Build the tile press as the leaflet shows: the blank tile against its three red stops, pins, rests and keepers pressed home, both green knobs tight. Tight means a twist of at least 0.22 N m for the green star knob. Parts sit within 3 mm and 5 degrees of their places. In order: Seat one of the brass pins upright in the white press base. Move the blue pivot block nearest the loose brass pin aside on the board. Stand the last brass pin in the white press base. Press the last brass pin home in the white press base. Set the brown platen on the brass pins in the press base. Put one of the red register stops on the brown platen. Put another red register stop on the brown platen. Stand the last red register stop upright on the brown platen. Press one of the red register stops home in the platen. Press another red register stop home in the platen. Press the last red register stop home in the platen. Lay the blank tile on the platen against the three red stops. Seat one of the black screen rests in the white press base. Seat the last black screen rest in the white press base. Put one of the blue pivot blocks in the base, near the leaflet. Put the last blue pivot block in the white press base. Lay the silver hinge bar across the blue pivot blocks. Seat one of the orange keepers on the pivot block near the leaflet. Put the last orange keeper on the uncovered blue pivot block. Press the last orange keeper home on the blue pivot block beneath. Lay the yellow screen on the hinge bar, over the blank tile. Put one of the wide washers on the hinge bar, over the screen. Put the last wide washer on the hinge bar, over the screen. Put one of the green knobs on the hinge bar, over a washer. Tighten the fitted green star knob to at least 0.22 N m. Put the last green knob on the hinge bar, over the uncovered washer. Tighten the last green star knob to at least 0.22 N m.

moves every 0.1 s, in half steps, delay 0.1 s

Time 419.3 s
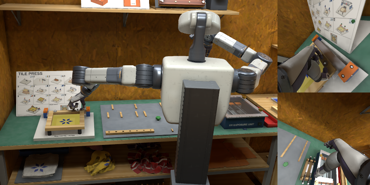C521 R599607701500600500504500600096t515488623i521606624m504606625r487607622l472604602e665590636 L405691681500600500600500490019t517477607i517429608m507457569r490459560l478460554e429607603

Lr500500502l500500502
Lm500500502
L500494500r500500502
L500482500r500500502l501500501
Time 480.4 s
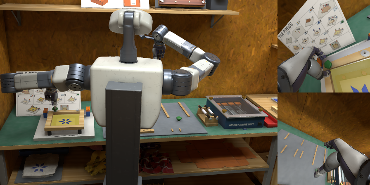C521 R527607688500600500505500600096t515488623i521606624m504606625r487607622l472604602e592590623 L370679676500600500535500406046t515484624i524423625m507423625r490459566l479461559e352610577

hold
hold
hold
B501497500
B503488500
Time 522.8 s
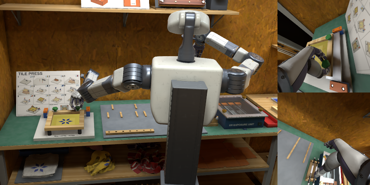C521 R587607699500600500504500600096t515488623i521606624m504606625r487607622l472604602e653590634 L405684682500600500578500563032t515477625i524431626m506430625r490460566l478461560e436632616

Lt500495499i500503499m500502499
L500502500500502500500t501486497i500508499m500505498r500500498l501499498
L500502500500512500500t501485497r500500497
L500500500500530500500t501484496i499508498m500506498l501499497
L498500501500566500500t501483496m499507498r500500497
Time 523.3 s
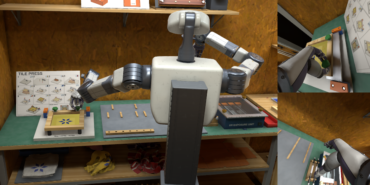C521 R588607699500600500504500600096t515488623i521606624m504606625r487607622l472604602e653590634 L406684682500600500581500559029t516476624i524431626m507431625r490460564l479460558e436632615

L498500501500598500500t501483496i498510498m499508498r500500497l500500498
L497500499500616500500t501482496l500500498e424464400
L499500498500620500500t502480494i499511497m500509497r500500497l500500498
L499502498499622498500t502477493i499512497m500510497l500499498
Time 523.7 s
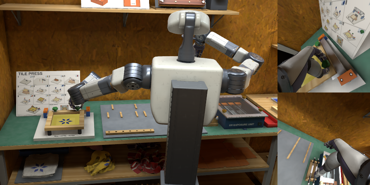C521 R588607699500600500504500600096t515488623i521606624m504606625r487607622l472604602e653590634 L405684682500600500600500500029t515476624i523432626m506432625r490460561l479460555e426630601

L500502500499620498500t501475492i499513496m500510496r500499497l500499498
L500500500501622497500l500499498
L502502499501616497500r500499498l500499498
L502502499502600499500l500499498e478434467
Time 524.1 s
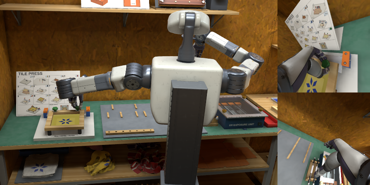C521 R587607699500600500504500600096t515488623i521606624m504606625r487607622l472604602e653590634 L405684682500600499569499428028t516475624i524432625m506432625r490459558l478459553e415617585

L500502500502582499500
L500500500501572497500m500511496r499499499
L500500500499568498500
L500500500500566500500
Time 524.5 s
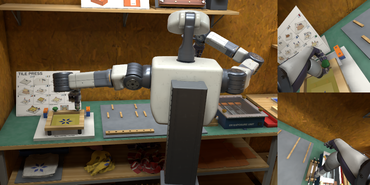C521 R587607699500600500504500600096t515488623i521606624m504606625r487607622l472604602e653590634 L405684682500600499521499402028t515475624i524432625m506432625r490458557l478458551e412608581

L500500500502564499500
L498500501502566499500
L498500501500574500500
L498500501500584500500
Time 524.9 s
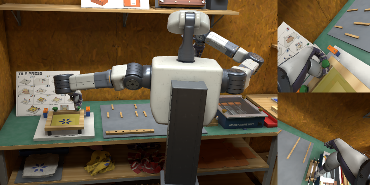C521 R587607699500600500504500600096t515488623i521606624m504606625r487607622l472604602e653590634 L405684682500600500478500402028t515475624i524432625m506432625r490458556l478458551e412610582

L500500500500586500500t501485496i498508498m500507498
L500500500500570500500t500498500i500501500m500501500
L500500500500544500500t500502500i500498500m500498500
L502500499500510500500t499503500i500496500m500496500
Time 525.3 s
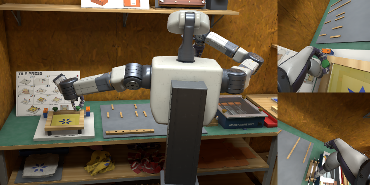C521 R587607699500600500504500600096t515488623i521606624m504606625r487607622l472604602e653590634 L405684682500600500434500425030t516476624i524431626m506431625r490458556l478458551e418620592

L500502500501474502500t499506500i500494500m500493500r500501501l500501501
L499502498499438503500m500495500r501503503l500500503
L499500498498416501500i500497500r500501506l500501504
L501498497500416500500t500501500r500501505l501503504
